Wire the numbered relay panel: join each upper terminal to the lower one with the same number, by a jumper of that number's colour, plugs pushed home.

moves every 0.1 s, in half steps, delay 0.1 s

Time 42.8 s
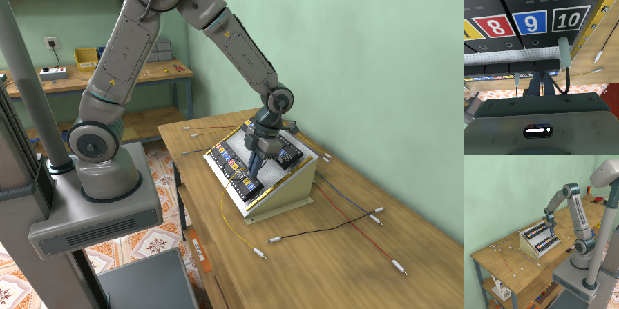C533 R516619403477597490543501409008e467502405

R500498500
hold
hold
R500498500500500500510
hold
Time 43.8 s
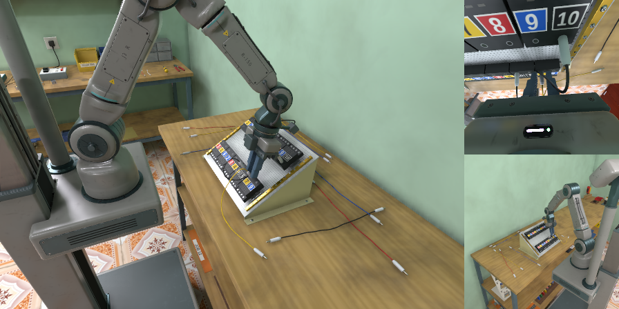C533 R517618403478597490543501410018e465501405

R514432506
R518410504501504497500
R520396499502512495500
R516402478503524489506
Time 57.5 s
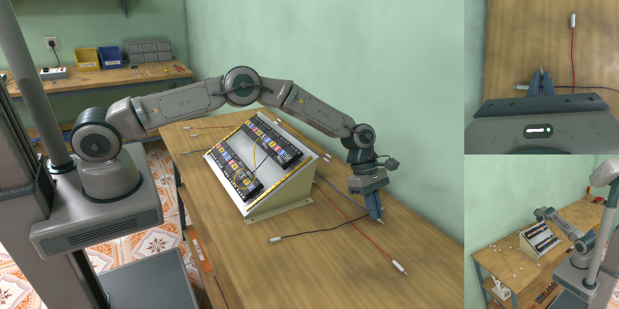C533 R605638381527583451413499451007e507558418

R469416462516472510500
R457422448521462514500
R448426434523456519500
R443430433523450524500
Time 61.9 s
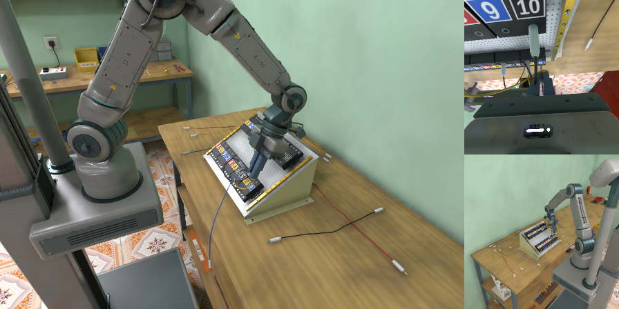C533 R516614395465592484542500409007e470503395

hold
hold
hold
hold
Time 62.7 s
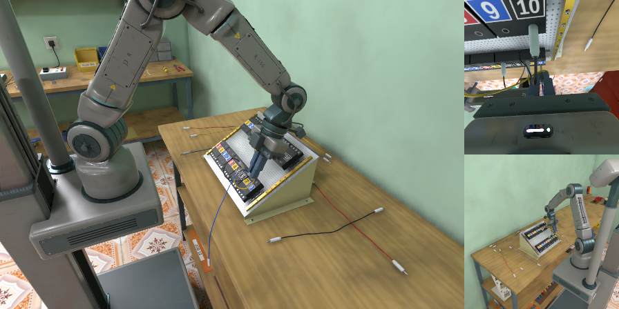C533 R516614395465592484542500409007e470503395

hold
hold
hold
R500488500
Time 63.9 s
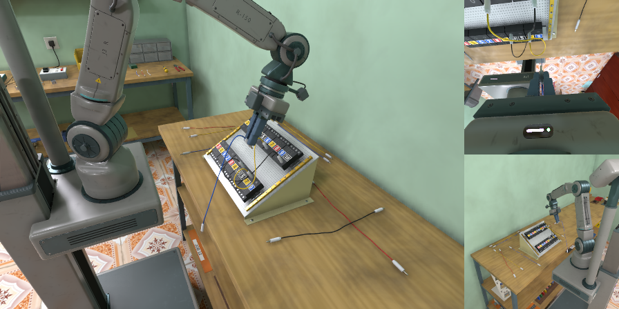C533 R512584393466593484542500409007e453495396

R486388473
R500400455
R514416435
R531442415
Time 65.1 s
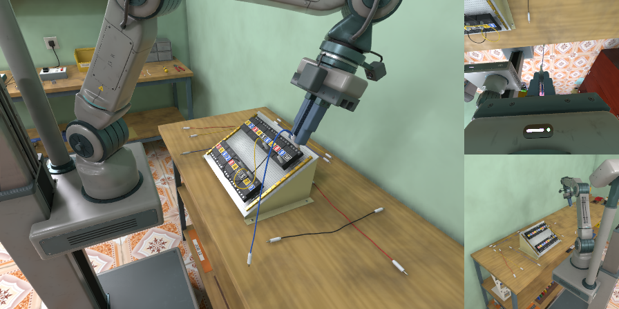C533 R532561348465592484542500409007e466502383

R560530402
R558532403
R556536411
R538544442500500500500
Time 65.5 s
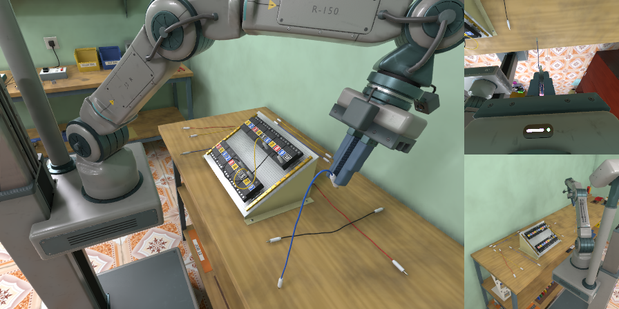C533 R544567328465592484542500409007e481516372

R517552485
R486550539
R463542577
R451532602
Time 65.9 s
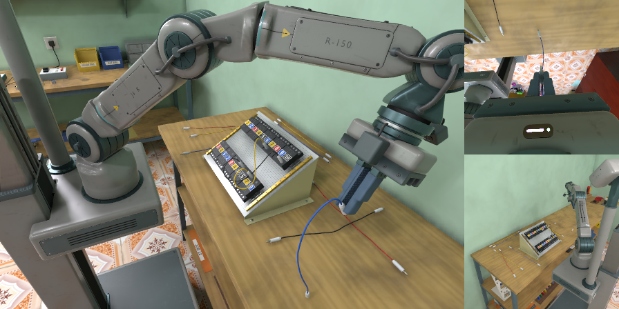C533 R545577328465592484542500409007e486523368

R448526605
R447528603
R446530602
R445538598
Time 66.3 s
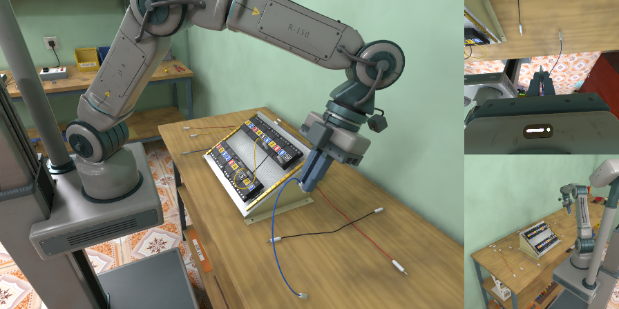C533 R535583348465592483542500409007e474508379

R444544594
R443550590
R445550591
R450550595
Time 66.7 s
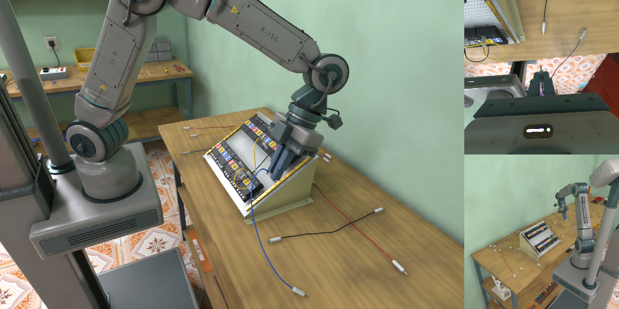C533 R523592367465592484542500409007e465501387

R455550597
R466552596
R477556591
R494560573
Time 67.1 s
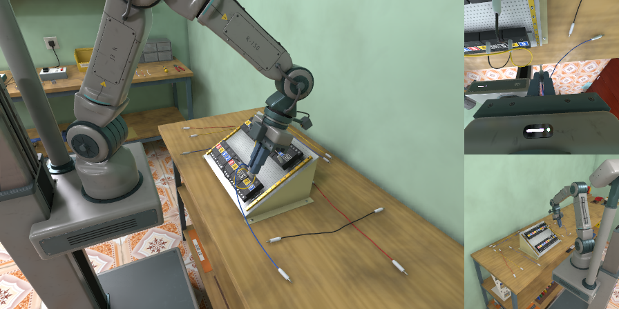C533 R514602386465592484542500409007e462499393

R509560549e539522507
R517546525e538522499
R515530512
hold
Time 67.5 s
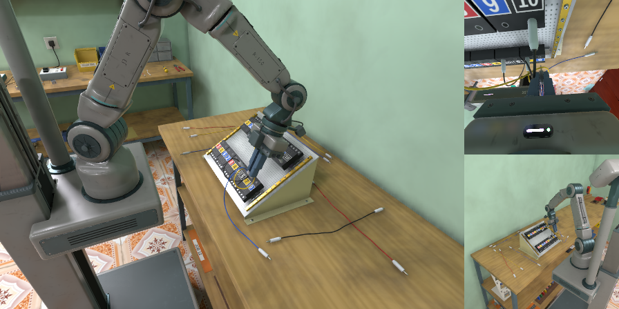C533 R516613395465592484542500409007e468502396

hold
hold
hold
hold
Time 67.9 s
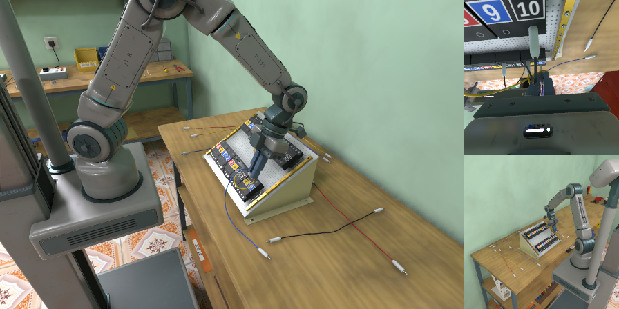C533 R516614395465592484542500409007e470503396

R503508501
R506514504
R506516504499500498500
R506510504
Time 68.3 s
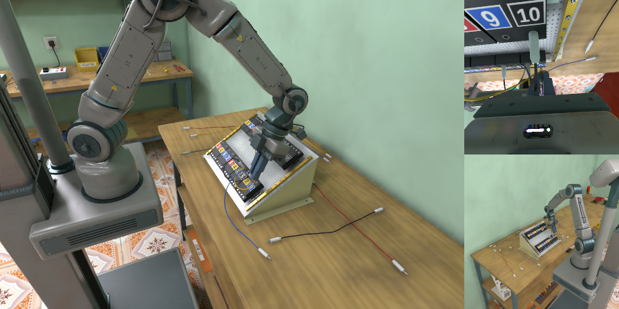C533 R517616396465592484542500409007e471504396

R504508503
R508510503
R509516504
R513520504
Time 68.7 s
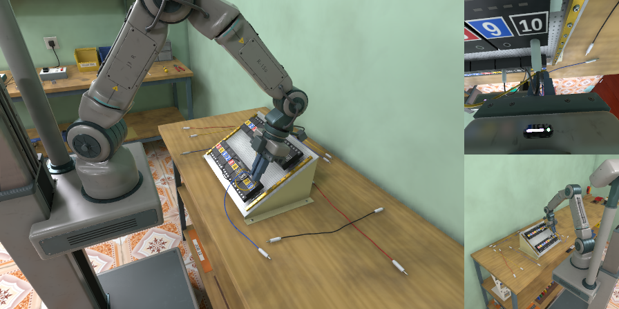C533 R518617396466593484542500409007e472505396

R514524506
R516526505
R513522504
hold
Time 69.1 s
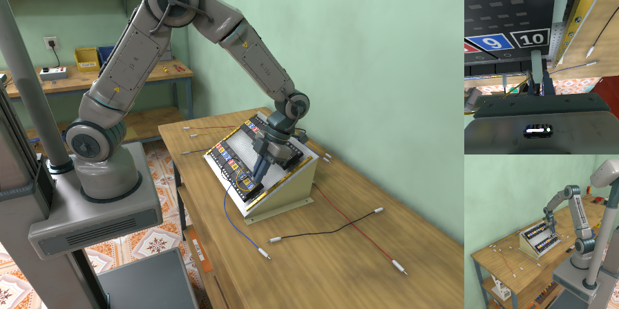C533 R519619397465592483542500409007e475507396

hold
R505510502
R501502497
R499500498
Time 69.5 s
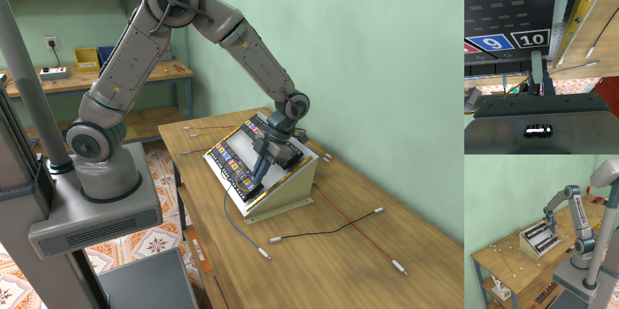C533 R519619397465592484542500409007e475507396

hold
hold
R500498500498500501510
hold
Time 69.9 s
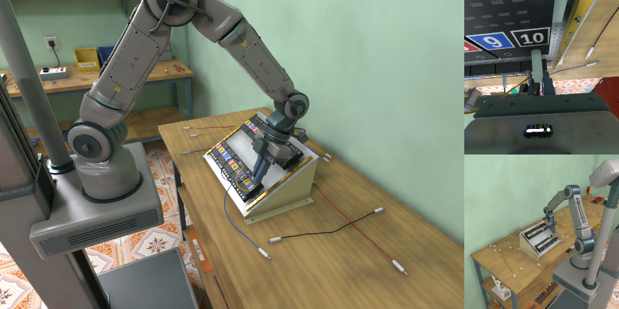C533 R519619397466593484542500409007e474506396

hold
hold
R503496501
R505486502
R514464506
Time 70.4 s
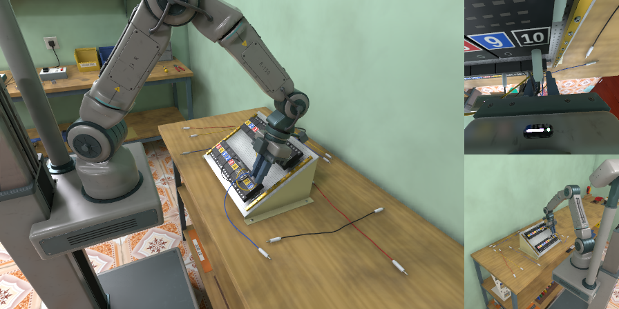C533 R519619397466593483542499409017e474506397

R523436511
R529414512502504499500
R531402509503514496500
R525402492503528489513
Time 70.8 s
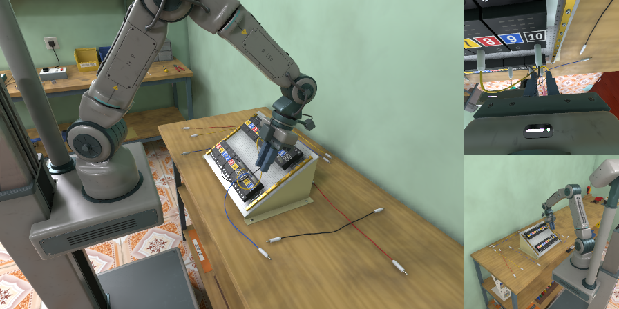C533 R523607399466593484542499409017e471504397

R514414466506544481500
R501438441505558475500
R494466422503566471500
R491492417499568471500
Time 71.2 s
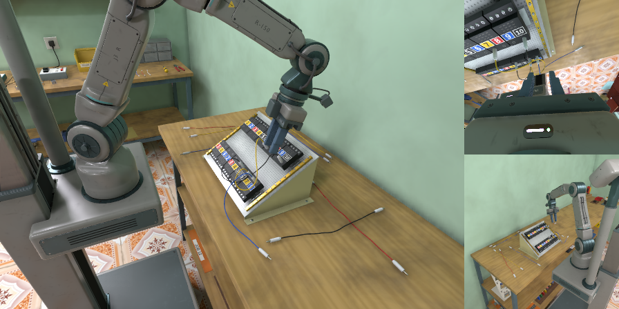C533 R527590393474597495515499401030e461498394

R490510415496568471500
R494528422494568471500
R495544428490568471500
R497558437485568474500
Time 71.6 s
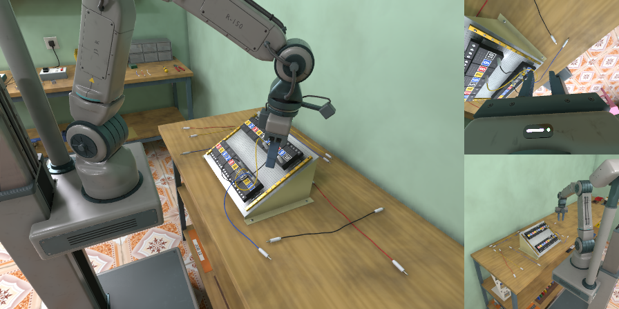C533 R525591377494600502467500405030e451494391

R496568444481568476500
R497576450480568479500
R496582453478568480500
R494588454476568483500
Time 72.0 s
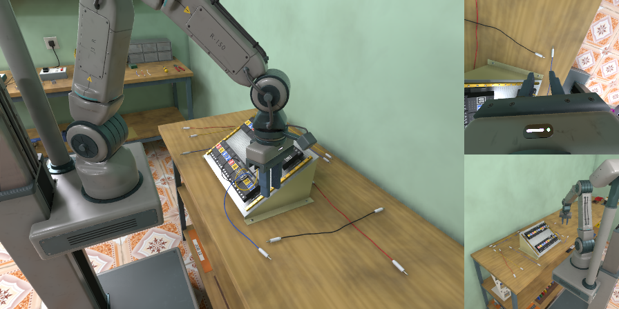C533 R525604365509599489427499431030e451494392

R493594456475564486500
R493592461477554489500
R494584467481540494500
R494564476487526497500
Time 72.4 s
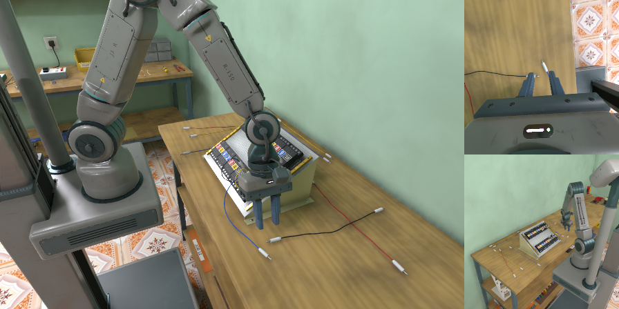C533 R523622356510595469405500468030e465500399

R496542484
R498522492
hold
R500502500500500500500
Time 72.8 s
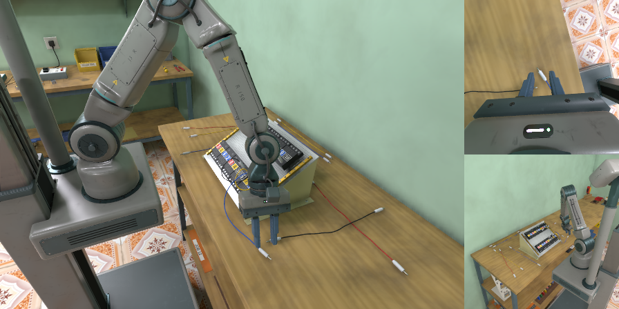C533 R523632352507593463402500480030e475507403

hold
hold
R498516501504504503500
R498532501506506504500
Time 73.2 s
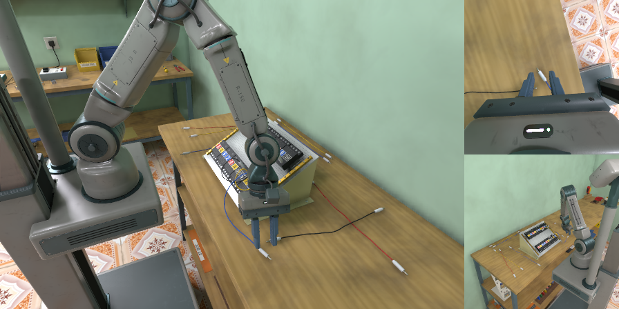C533 R523632352507593463402500480030e475507403

R498540501
R499534503
R499524503
R500516500
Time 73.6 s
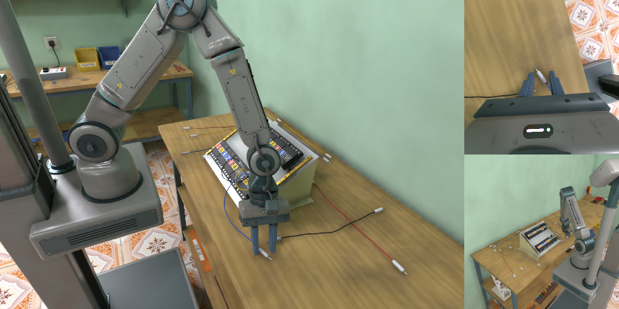C533 R522640352505594465402499482030e480511402

hold
hold
hold
R500500500500500500470
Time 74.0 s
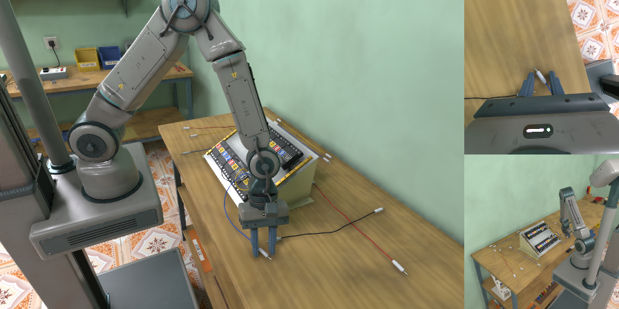C533 R522641352505594465402499482030e481512402

hold
hold
hold
hold
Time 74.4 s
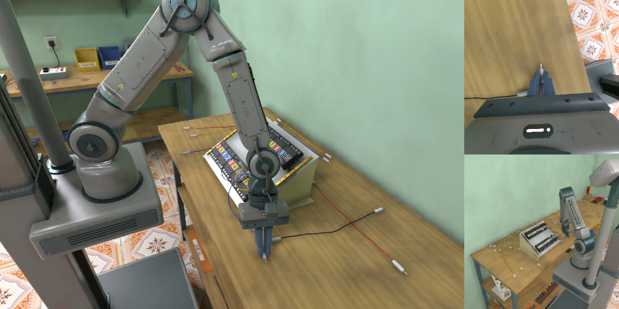C533 R522641352505594465402499482007e481512402

hold
R500488500
R501472502503496501500
R503442505508486503500e447456462
R505418509515474503500
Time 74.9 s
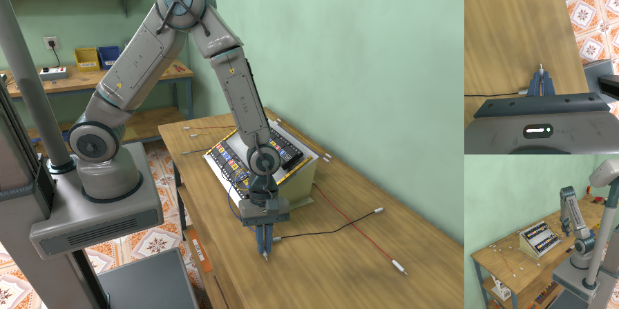C533 R522637353505594467402499480007e479510401

R509398513522460507500
R512394523528448510500
R513396529530440514500
R512404532529438517500
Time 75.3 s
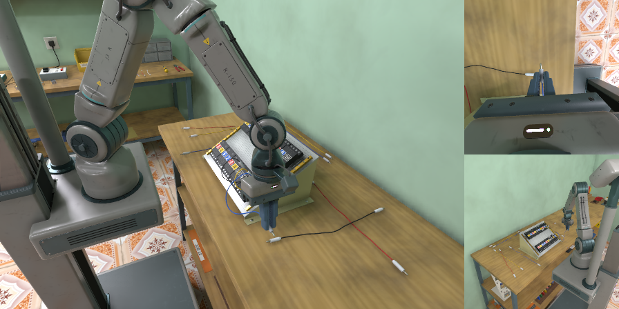C533 R524618356507598483412498453007e462499389

R508412538529438521500
R508422546526438525500
R504432556523440527500
R500444565519440528500
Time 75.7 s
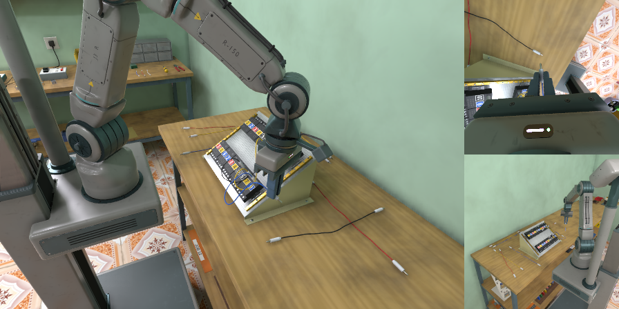C533 R526600364495600502440499420007e455496384

R497454573516438532500
R497464578515438533500
R495476583510440533500
R493482587506440533500
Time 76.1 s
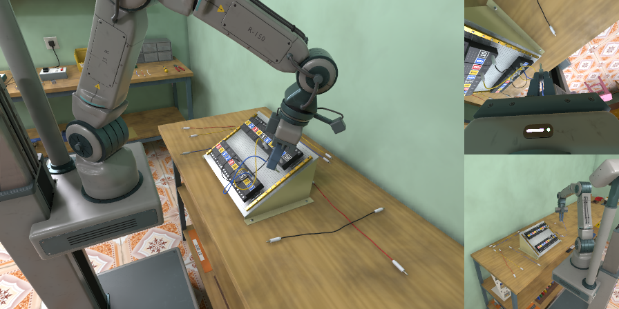C533 R525591379472596506479500402007e460499384

R493486591502438535500
R496494594498440535500
R507512593496444531500
R517528586493452526500e572552540
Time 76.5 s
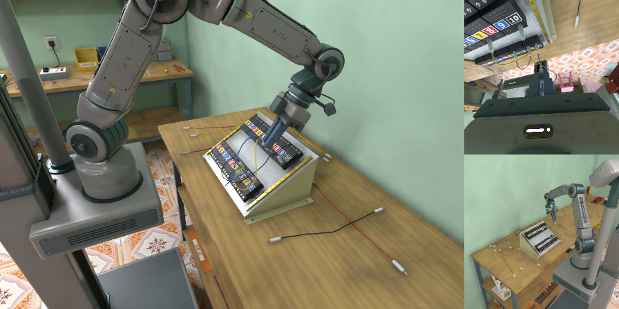C533 R524589397451586489521500402007e470504390

R527546562494466519500
R533554539497480511500
R526546520
R516530510500498500500
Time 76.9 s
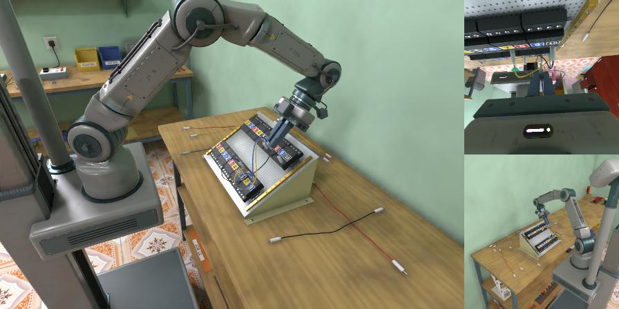C533 R529598409445579475542501409007e484515398

R507514501
hold
R500500500
hold
